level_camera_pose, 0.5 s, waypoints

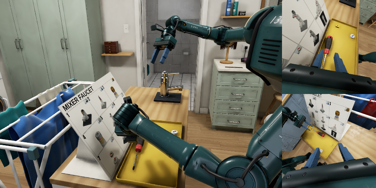R 73 194 945, -41 80 -44, -57 15 81, 60. L -26 404 627, 10 73 68, 99 -2 -13, 34. Base. Camera 508, -1 36 93, 100 3 0
R518548486459580456443515581060 L493601407510573568599498487034 B500500500

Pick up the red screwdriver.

R516546471470577444412500548060 L491608411509577564599501485034
